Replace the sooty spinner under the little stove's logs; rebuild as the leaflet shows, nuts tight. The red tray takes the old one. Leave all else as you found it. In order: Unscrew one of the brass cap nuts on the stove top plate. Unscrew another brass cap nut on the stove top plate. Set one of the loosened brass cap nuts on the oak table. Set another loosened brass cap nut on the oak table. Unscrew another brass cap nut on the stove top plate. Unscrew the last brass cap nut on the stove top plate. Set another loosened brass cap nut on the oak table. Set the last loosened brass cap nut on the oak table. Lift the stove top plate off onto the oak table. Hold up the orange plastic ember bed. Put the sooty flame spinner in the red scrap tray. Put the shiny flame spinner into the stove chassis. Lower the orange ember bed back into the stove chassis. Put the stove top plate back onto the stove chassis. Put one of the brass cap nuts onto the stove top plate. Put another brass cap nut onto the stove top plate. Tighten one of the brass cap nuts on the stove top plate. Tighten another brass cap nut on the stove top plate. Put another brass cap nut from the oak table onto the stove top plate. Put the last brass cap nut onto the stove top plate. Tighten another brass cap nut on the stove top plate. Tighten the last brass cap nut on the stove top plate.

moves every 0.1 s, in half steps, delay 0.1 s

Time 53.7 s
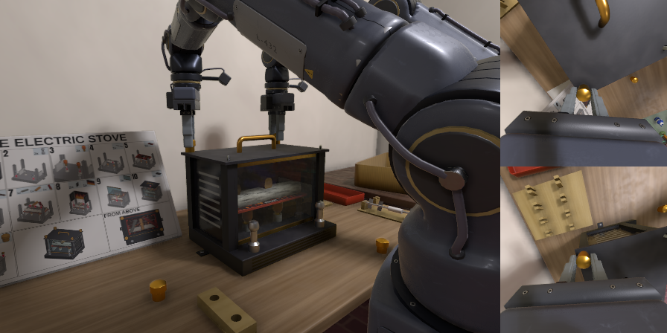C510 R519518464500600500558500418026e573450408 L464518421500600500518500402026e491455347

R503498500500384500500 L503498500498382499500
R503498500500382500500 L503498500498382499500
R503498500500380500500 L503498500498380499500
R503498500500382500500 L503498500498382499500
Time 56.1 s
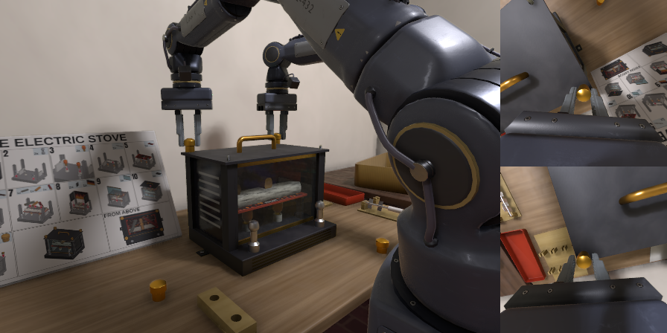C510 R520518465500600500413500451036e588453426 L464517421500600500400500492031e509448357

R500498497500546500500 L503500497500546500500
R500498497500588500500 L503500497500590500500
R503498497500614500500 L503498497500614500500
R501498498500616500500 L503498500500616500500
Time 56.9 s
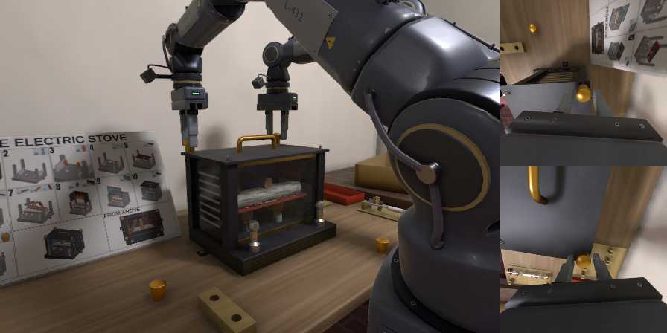C510 R520518465500600500433500574036e585451421 L464517421500600500469500595036e504449353

R501498498500616500500 L503498497500618500500
R501498498500618500500e479500481 L500500497500618500500
R501498498500620500500 L501498498500620500500
R501498498500620500500 L501498498500620500500
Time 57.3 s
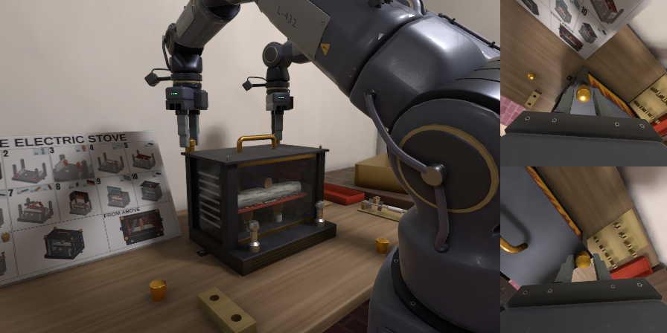C510 R520518464500600500499500600036e583450418 L464518421500600500540500592036e501449352

R501498498500618500500 L503498500500618500500
R501500498500618500500 L503500500500618500500
R501500498500618500500 L501498498500618500500
R503498497500618500500 L503498497500618500500e478514492
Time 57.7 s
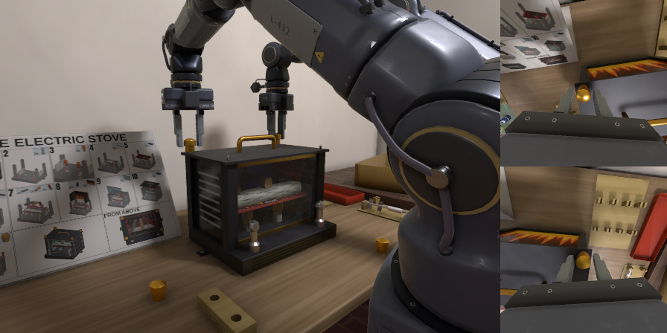C510 R520518465500600500580500559036e579449414 L464517421500600500598500521036e497451350

R503498497500616500500 L501498498502618501500
R501498498500618500500 L501500498502618501500
R501500498500620500500 L501498498500618500500
R503498500500620500500 L504500498500620500500
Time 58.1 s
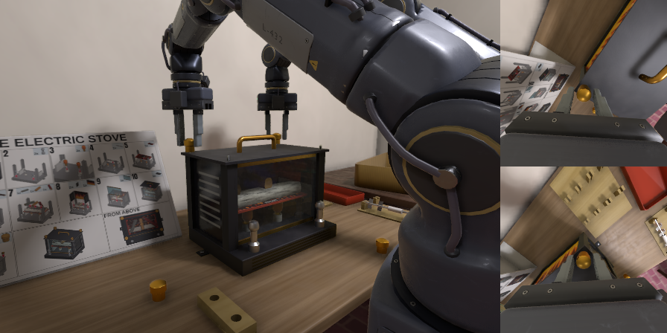C510 R519517464500600500600499491036e577449412 L464517421500600500587500451036e494453348

R504498498500618500500 L503498500500620500500
R501498498502618501500 L501498498500618500500
R501500498502618501500 L501498498500616500500
R501500498500618500500 L501498498502618501500
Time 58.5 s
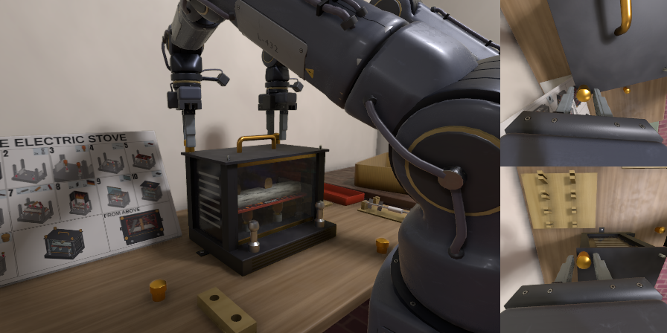C510 R520517464500600500560500420036e575449409 L464517421500600500522499402036e492455347

R504498498500618500500 L503498497502620501500
R501498498500612500464 L503498500500612500464
R501498498500576500500 L503498500500574500500
R503500500500532500500 L501500498500532500500
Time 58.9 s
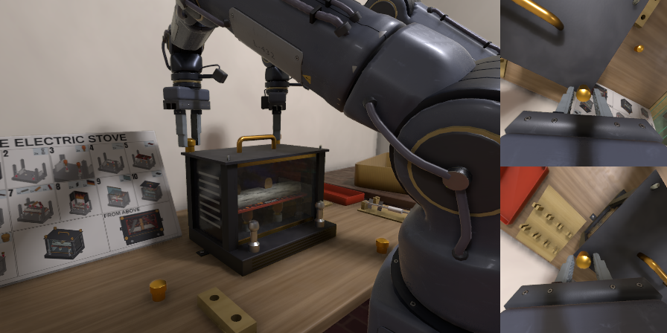C510 R519517464500600500485500401036e572450406 L464517421500600500446500416036e490456346

hold
hold
L503498497500500500500
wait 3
R503498500502454501500 L503498497500454500500
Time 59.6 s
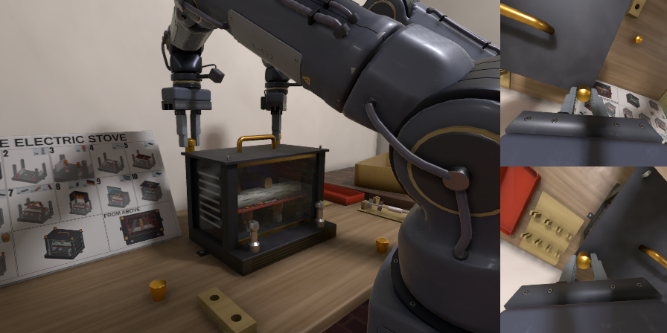C510 R520518464500600500479500402026e571450406 L464518421500600500440500420026e489457346

R503498500502408501500 L503498497500408500500
R503498500500384500500 L503498497500382500500
R503498500500382500500 L503498497500380500500
R503498500500382500500 L503498500500382500500e508498509
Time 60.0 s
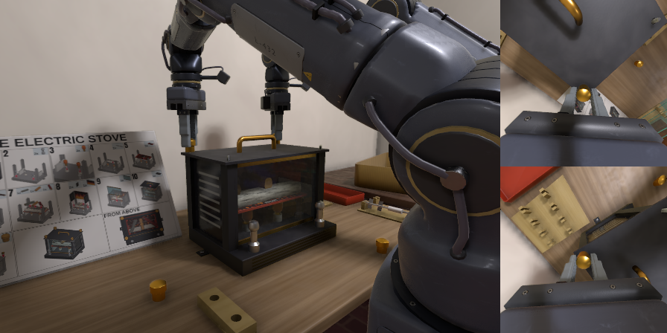C510 R520518464500600500539500408026e574449408 L464517421500600500497500400026e492455347

R503498500500380500500 L503498500500380500500
R503498500500382500500 L503498500500380500500
R503498500500382500500e508504512 L503498500500382500500
R503498500500384500500 L503498500500382500500
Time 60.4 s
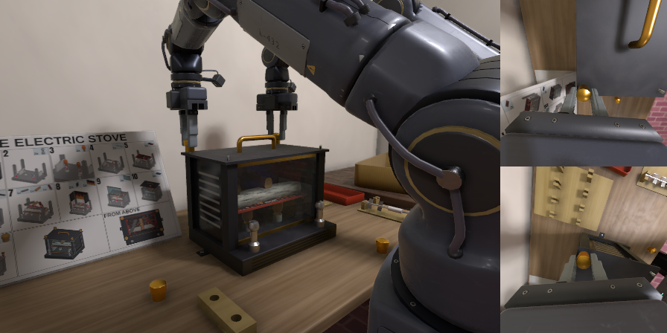C510 R520518464500600500591500458026e576449411 L464517421500600500565500424026e493453348

R503498500500382500500 L501498498500382500500
R503498500500380500500 L501498498500380500500
R503498500500382500500 L501498498498382499500
R503498500500382500500 L501498498498382499500
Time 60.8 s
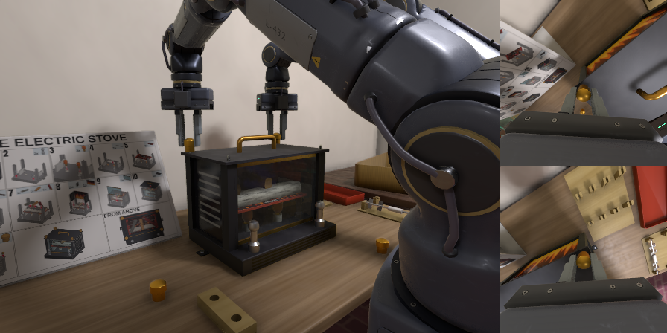C510 R520518464500600500587500549026e580449414 L464517421500600500600500508026e497451349

R503498500500384500500 L501498498500384500500
R503498500500384500500 L501498498500384500500
R503498500500382500500 L500498500500382500500
R503498500500380500500 L500498500500380500500
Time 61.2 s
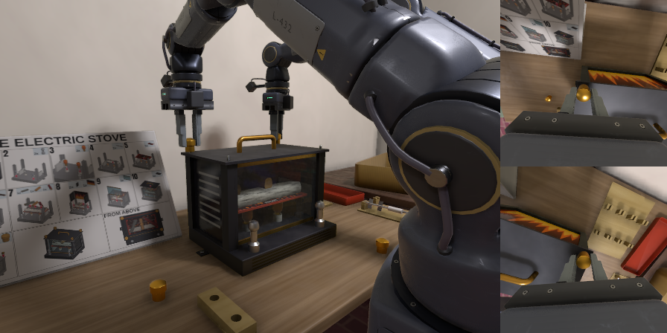C510 R520518464500600500534500594026e582449417 L464517421500600500570500572026e499450351

R503498500500380500500 L500498500500380500500
R503498500500384500500 L500498500500384500500
R503498500500384500500 L501498498499384502500e509500508
R503498500500380500500 L501498498499380502500
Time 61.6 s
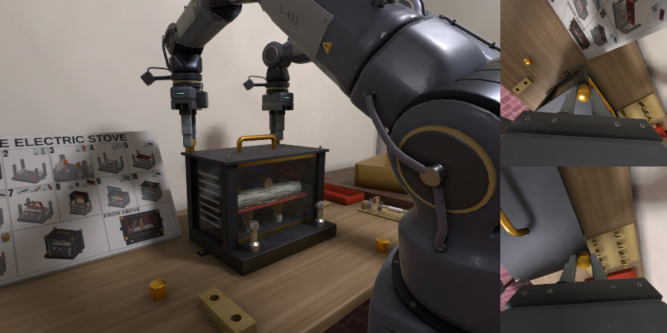C510 R520517464500600500453500588026e584450420 L464517421501600500494500600026e503449353

R503498500500380500500 L500498497500380500500
R503498500500380500500 L500498497500380500500
R503498500500384500500 L500498497499382502500
R503498500500380500500 L500498497497380500500
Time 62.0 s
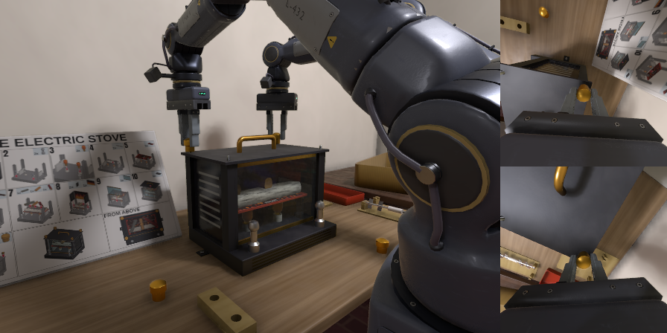C510 R520517464500600500403500524026e586452423 L464517421500600501422500562026e505448354

R503498500500388500510 L501498498498388499510
R503498500502426501500 L501498498500426500500
R503498500502468501500 L501498498500466500500
R503498500500492500500
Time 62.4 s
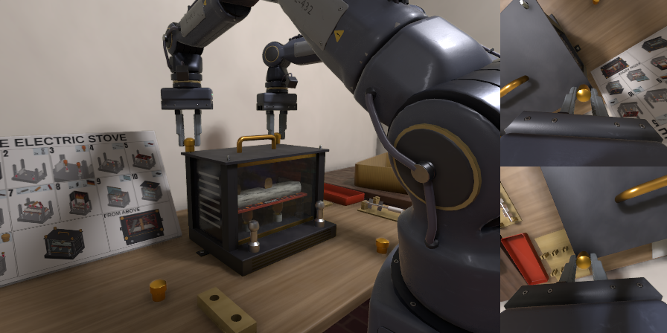C510 R520517464500600500412500453026e588453425 L464517421500600500400500494026e509448356

R503498497500506500500 L503498497500506500500
R501498496500546500500 L503498497500546500500
R501498496500588500500 L503498497500588500500
R500498497500612500500 L500498497500612500500
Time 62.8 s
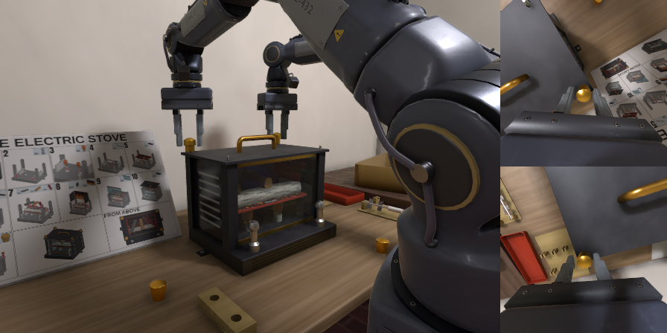C510 R520517464500600500405500470036e587452424 L464517421500600500401500512036e508448356

R501498498500616500500 L501498498500616500500
R501498498500618500500 L501498498500618500500
R501498498500618500500 L504500498500618500500
R501498498500620500500 L501500498500620500500
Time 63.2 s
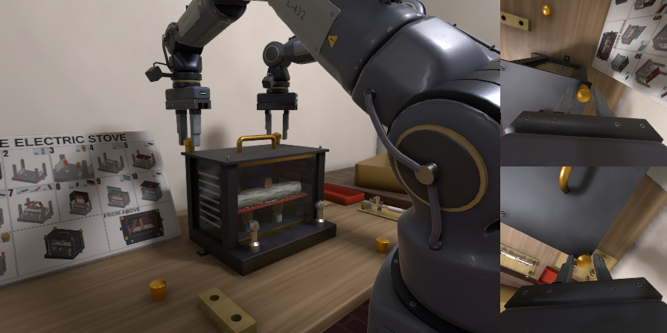C510 R520517465500600500408500539036e586451422 L464517421500600500433500574036e505448354

R501500498500618500500 L501498498500618500500
R503500497500618500500 L501498498500618500500
R503500497500618500500 L501498498502618501500
R501498498500616500500 L503498497502616501500
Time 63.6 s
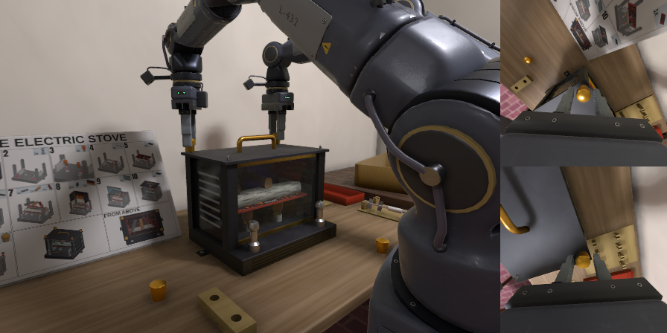C510 R520517465500600500469500595036e584450419 L464517421500600500511500599036e502449352

R501498498500616500500 L503498497500616500500
R501498498500618500500 L501498498500618500500
R501498498500620500500e481500482 L501500498500620500500
R501498498500616500500 L501498498500616500500
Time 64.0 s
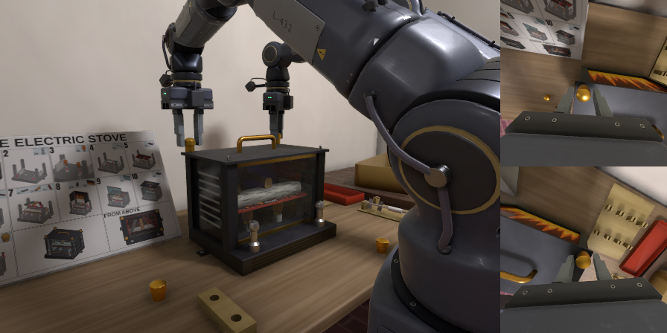C510 R520517464500600500550500587036e581449416 L464517421500600500581500559036e499450350

R503498497500618500500 L503498497500618500500
R503500497500618500500 L503498500500618500500
R503500500500616500500 L503500500500618500500e481518495
R501498498500618500500 L503500500500618500500
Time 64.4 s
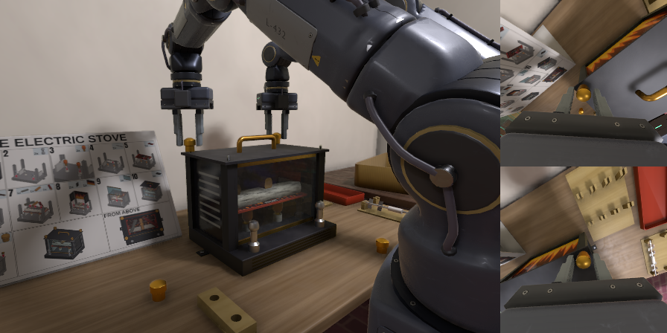C510 R520517464501600500598500522036e578449413 L464517421500600500598500480036e496452349

R501498498500618500500 L500500497502618501500
R501498498502618501500 L501498498502618501500
R503498500502616501500 L501498498500616500500
R503498500500618500500 L504498498500618500500
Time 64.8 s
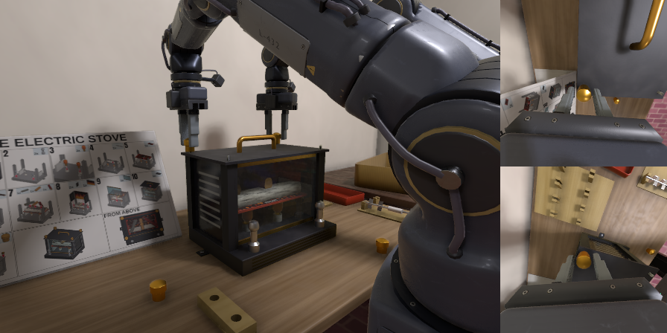C510 R519517464500600500582500442036e575449410 L464517421500600500550500414036e492454347

R503500497500620500500 L503498500500620500500
R503500497500620500500 L501498498502620501500
R501498498500612500464 L503498500500612500464
R503498500500574500500 L501498498500574500500
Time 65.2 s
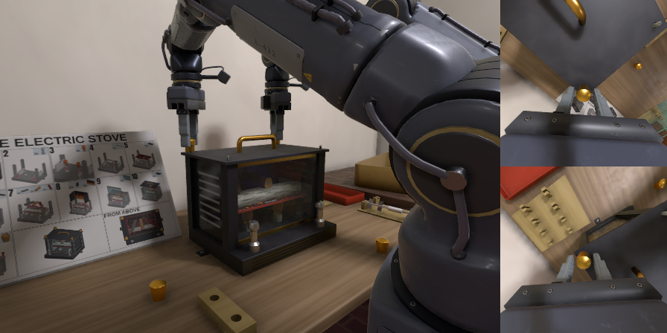C510 R520517464500600500512500401036e573450407 L464517421500600500470500405036e490456347

R503500500500530500500 L501500498500532500500
R504498498502508501500
hold
R503498500500500500500
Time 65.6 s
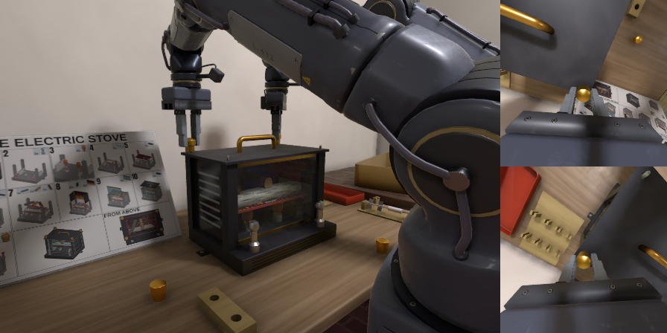C510 R519517464500600500478500402027e572450406 L464517421500600500440500420027e489457346

hold
hold
hold
R503498500500454500500 L503498497500454500500
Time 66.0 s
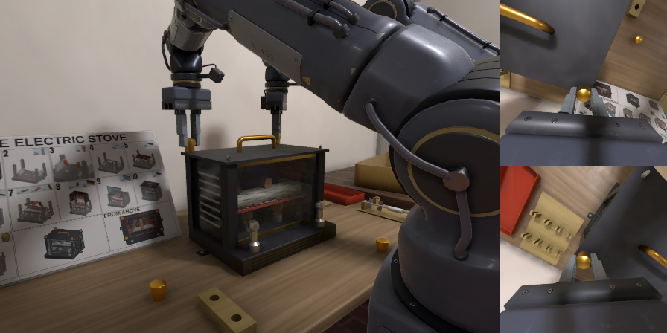C510 R519517464500600500478500402026e571450406 L464517421500600500440500420026e489457346

R503498500500406500500 L503498497500406500500
R503498500500382500500 L503498497500382500500
R503498500500380500500 L504498498500380500500
R503498500500382500500e508502512 L503498500500382500500e508498506
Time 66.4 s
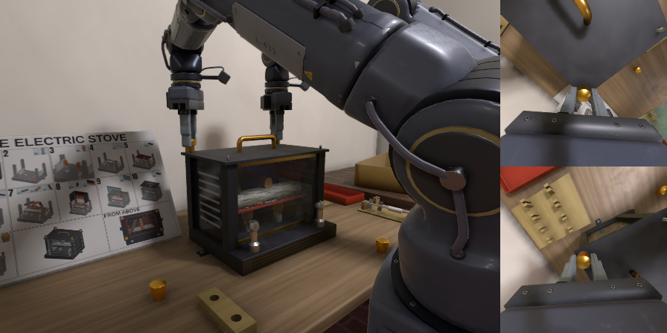C510 R519517464500600500540500408026e573450408 L464517421500600500498500400026e491455347

R503498500500384500500 L503498500500382500500
R503498500500384500500 L503498500500382500500
R503498500500382500500 L503498500500382500500
R503498500500382500500 L503498500500382500500
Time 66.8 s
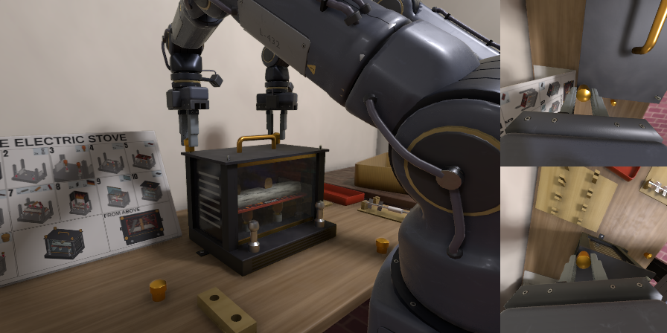C510 R520517464500600500594500467026e576449410 L464517421500600500572500431026e493454348

R503498500500380500500 L503498500500380500500
R503498500500380500500 L503498500500380500500
R503498500500380500500 L501498498500382500500
R503498500500382500500 L501498498500382500500
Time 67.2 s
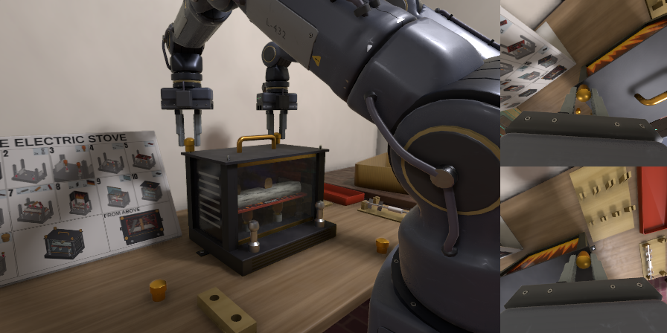C510 R520517464500600500588500548026e579449413 L464517421500600500600500507026e496451349

R503498500500380500500 L501498498500380500500
R503498500500384500500 L501498498500382500500
R503498500500382500500 L500498500500382500500
R503498500500382500500 L500498500500382500500
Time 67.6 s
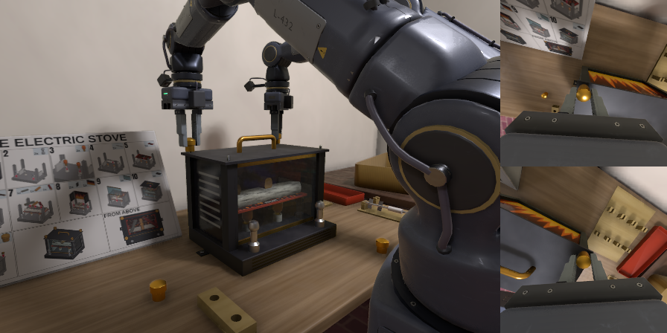C510 R520517464500600500523500597026e582449417 L464517421500600500561500579026e500450351

R503498500500382500500 L500498500500382500500
R503498500500380500500 L500498500500380500500
R503498500500382500500 L501498498500380500500e508502509
R503498500500382500500 L501498498500382500500
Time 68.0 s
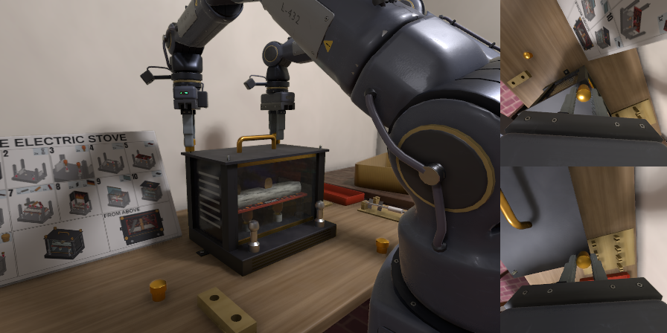C510 R520517464500600500443500582026e584450420 L464517421500600500482500598026e503449353

R501498498500382500500 L500498497500382500500
R501498498500382500500 L500498497500382500500
R503498500500382500500 L500498497500382500500
R503498500500380500500 L501498498500380500500
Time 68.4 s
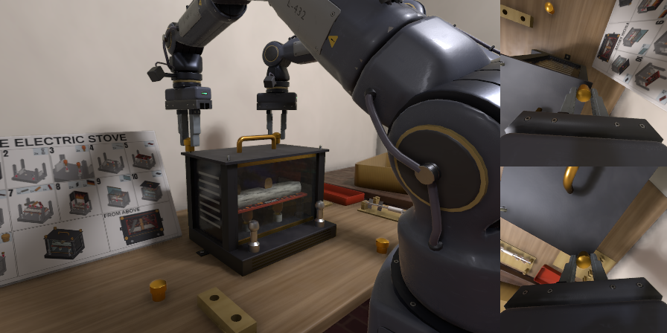C510 R520517464500600500400500503026e587452424 L464517421500600500410500544026e506448355

R503498500500388500510 L501498498500388500510
R503498500500426500500 L501498498500426500500
R503498500500468500500 L501498498500468500500
R501498496500492500500 L501498498500492500500
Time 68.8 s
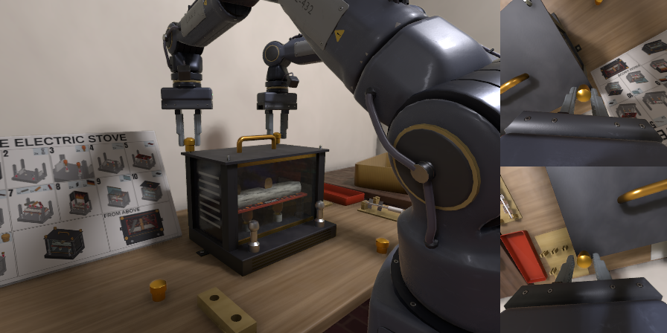C510 R520517465500600500412500452036e588453425 L464517421500600500400500493030e509448356

R501500496500506500500 L503498497500506500500
R501498496500546500500 L503498497500546500500
R501498498500588500500 L501498498500588500500
R501498498500612500500 L500498497500612500500
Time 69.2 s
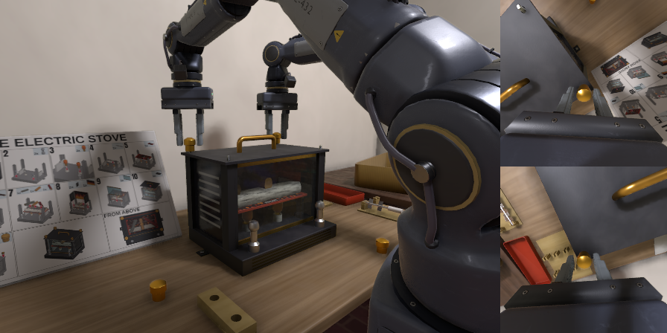C510 R520517464500600500405500469036e588453425 L464517421500600500401500511036e508448356

R501498498500618500500 L501498498500620500500
R503498497500618500500 L503498497500618500500
R501498498500620500500 L504498498500620500500
R501498498500618500500 L501498498500618500500
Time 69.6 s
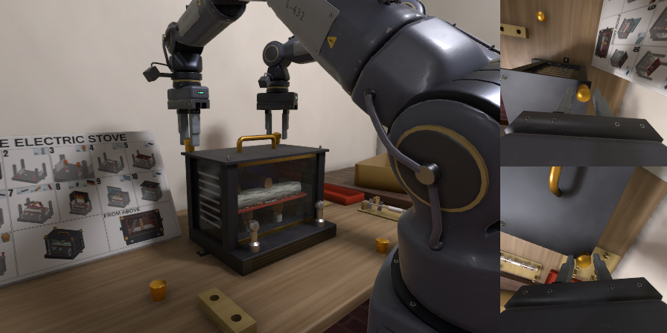C510 R520517464500600500413500549036e586451422 L464517421500600500441500581036e505448354

R501500498500618500500 L501500498500618500500
R503500497500618500500 L501500498500616500500
R503498497500620500500 L501498498502620501500
R501498498500618500500 L501498498502618501500
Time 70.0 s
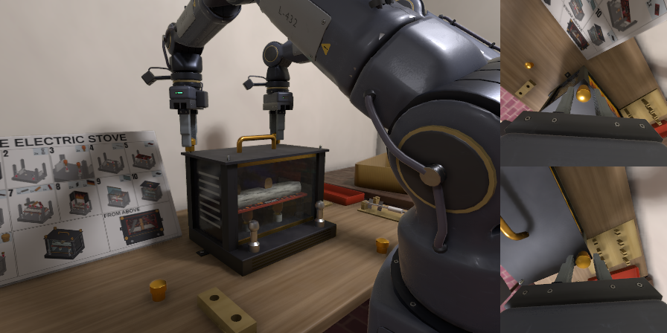C510 R520517464500600500478500598036e584450419 L464517421500600500520500598036e502449352

R501498498500620500500 L503498497500620500500
R501500498500618500500e479500481 L501498498500620500500
R501498498500620500500 L501498498500620500500
R501498498500620500500 L501498498500620500500
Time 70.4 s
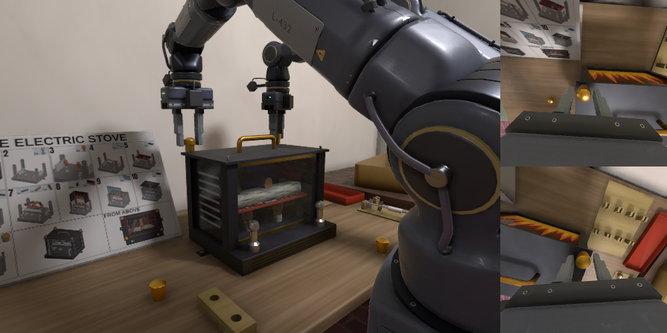C510 R520517464500600500558500582036e581449416 L464517421500600500587500550036e499450350

R503498500500616500500 L503500497500616500500
R503500497500618500500 L501500498500620500500e479516494
R503500497500620500500 L501498498500620500500
R501498498500620500500 L501498498500620500500
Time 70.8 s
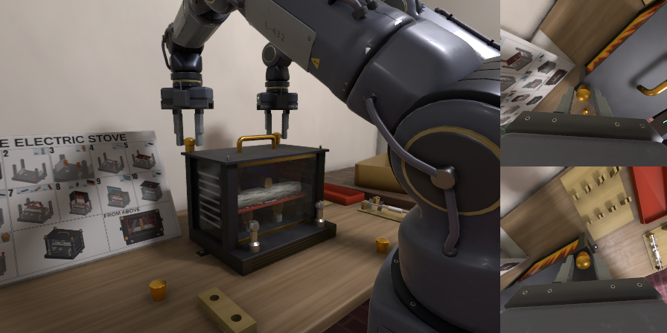C510 R520517464500600500600500501036e577449412 L464517421500600500591500459036e494453349

R503498500500618500500 L504498498502616501500
R501498498499616502500 L503498500502616501500
R503498497500618500500 L501498498500620500500
R501498498500618500500 L501500498500618500500
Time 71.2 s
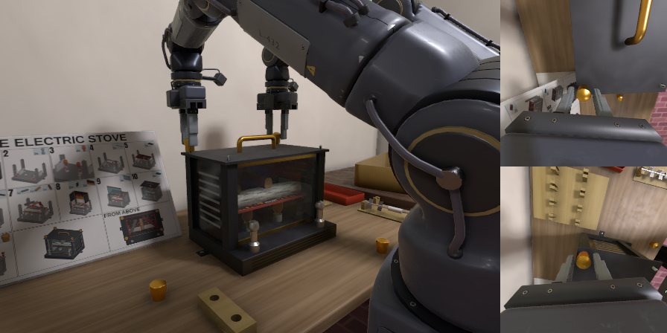C510 R520517464500600499576500435036e575449410 L464517421500600500542500409036e493454347

R501500498500618500500 L503500500500618500500
R503498500502620501500 L503498497502618501500
R504498498500612500464 L504498498500612500464
R503498497500574500500 L501498498500576500500
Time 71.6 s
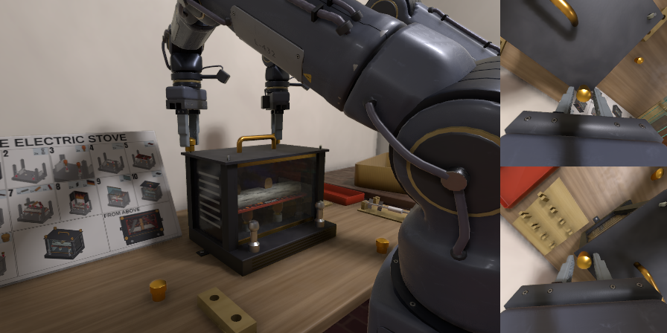C510 R520517465500600500503500400036e573450407 L464517421500600500461500408036e490456347

R501500498500534500500 L501498498500534500500
L503498500
hold
L501498498500500500500
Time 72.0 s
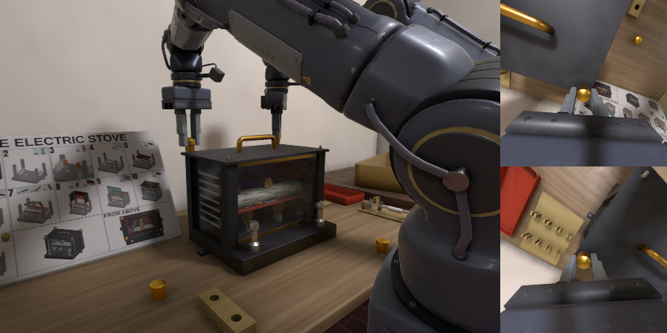C510 R520517464500600500479500402026e571450406 L464517421500600500440500420026e489457346

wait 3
R503498500500454500500 L503498497500454500500
R503498500500408500500 L503498497500408500500
R503498500500386500500 L503498497500384500500e508496506
R503498500500380500500 L501498498500380500500
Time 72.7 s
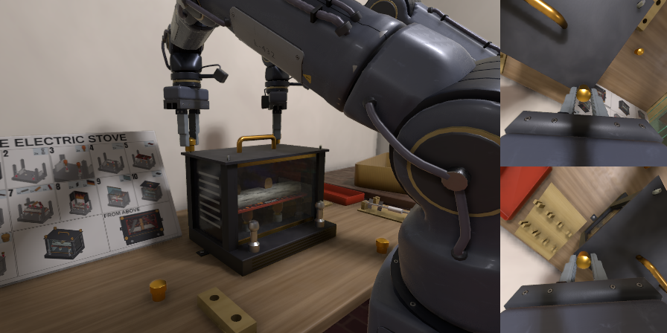C510 R520517464500600500508500400026e573450407 L464517421500600500466500406026e490456347

R503498500502382501500 L503498500500382500500
R503498500500380500500 L503498500500380500500
R501498498500384500500 L501498498500384500500
R501498498500384500500 L501498498500384500500
